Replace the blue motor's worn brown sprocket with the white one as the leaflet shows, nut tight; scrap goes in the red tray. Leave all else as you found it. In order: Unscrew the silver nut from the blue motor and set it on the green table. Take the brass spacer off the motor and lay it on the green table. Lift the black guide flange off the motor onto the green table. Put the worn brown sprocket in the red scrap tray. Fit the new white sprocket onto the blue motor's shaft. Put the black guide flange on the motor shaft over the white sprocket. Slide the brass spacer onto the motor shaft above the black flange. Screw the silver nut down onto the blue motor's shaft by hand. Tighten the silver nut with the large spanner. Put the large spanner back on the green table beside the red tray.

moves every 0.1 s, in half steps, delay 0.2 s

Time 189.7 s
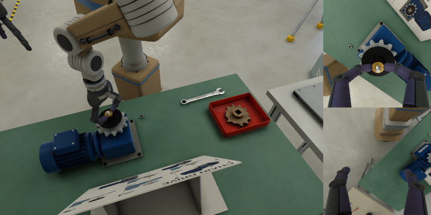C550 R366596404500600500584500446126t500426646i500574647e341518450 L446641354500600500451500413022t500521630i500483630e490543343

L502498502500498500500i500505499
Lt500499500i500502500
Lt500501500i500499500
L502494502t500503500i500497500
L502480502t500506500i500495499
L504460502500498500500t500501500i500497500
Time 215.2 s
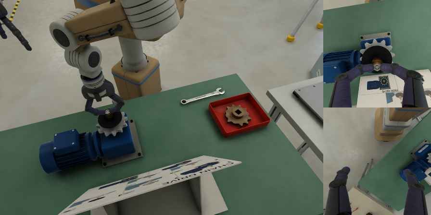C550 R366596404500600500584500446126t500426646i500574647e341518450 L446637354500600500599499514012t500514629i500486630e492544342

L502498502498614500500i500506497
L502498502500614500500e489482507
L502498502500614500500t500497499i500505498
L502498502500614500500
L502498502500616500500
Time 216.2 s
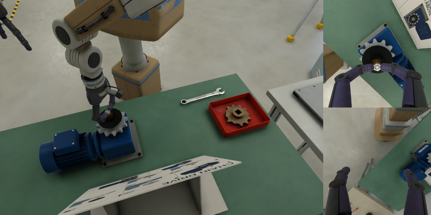C550 R366595404500600500584500446126t500426646i500574647e341518450 L446637354500600500458500409012t500515629i500486630e488534345

L502500502500614500500e496502502
L502498502498614500500e500504498
L502498502500614502500
L502500502500616500500e500504498
L502500502500614500500
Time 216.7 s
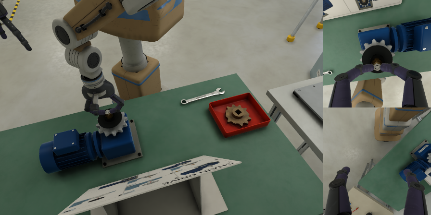C550 R366595404500600500584500446126t500426646i500574647e341518450 L446637354500600500400500496012t500515629i500486630e488533346

L502498502500616500500e498506500
L502498502500616500500
L502498502500616500500
L502498502500614500500
L502498502500616500500
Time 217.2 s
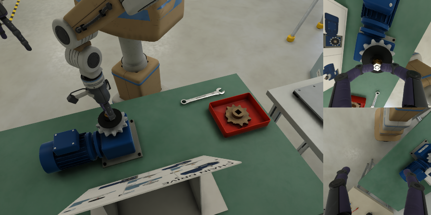C550 R366596404500600500584500446126t500426646i500574647e341519450 L446637354500600500452500588012t500515629i500486630e488533346

L502500502500590500500t500498499i500503499
L502500502500546500500t500501500i500501500
L502498502500490502500t500502500i500498500
L502498502500430502500t500505500i500496500
L502498502500394500500i500496500
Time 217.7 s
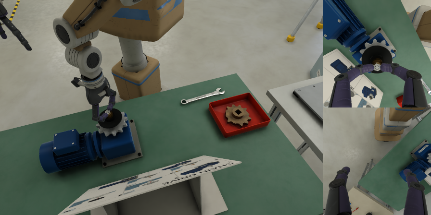C550 R366596404500600500584500446126t500426646i500574647e341519450 L445637354500600500533500594014t500515629i500485630e486530347

L502498502500388500500
L502498502500386500500
L502498502500384500500t500501501i500499500e503518494
L504498502500386500500
L502498502500386500500i500499500
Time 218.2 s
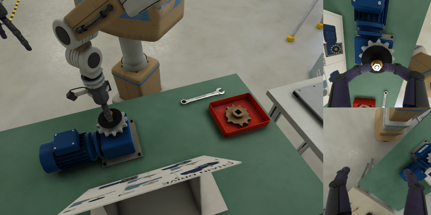C550 R366596404500600500584500446126t500426646i500574647e341519450 L445637354500600500448500585022t500520629i500481630e488534345

L502498502500384500500
L502496500498384500500
L502498502500384500500e500514498
L502498502500384500500
L502498502500384500500
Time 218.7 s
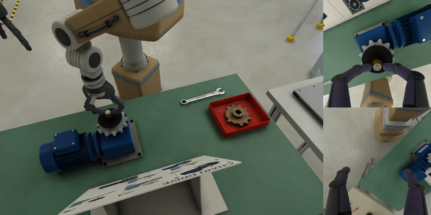C550 R366596404500600500584500446126t500426646i500574647e341518450 L446637354500600500400500493024t500521630i500480630e491539343

L502498502500386500500
L502498502500384500500
L502498502500386500500e498512500
L502498502500384500500e496494502
L500496502500386500500
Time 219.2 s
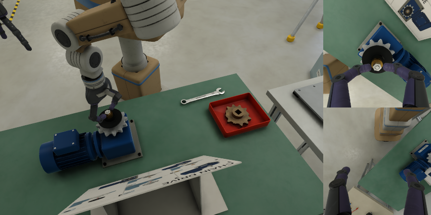C550 R366595404500600500584500446126t500426646i500574647e341519450 L446638354500600500460500408024t500521630i500480630e492544342

L500496504500386500500e498502500
L502498502500384500500e496498502
L502498502500384500500
L502498502500384500500e498500500
L502498502500386500500t500495500i500505500e496494502
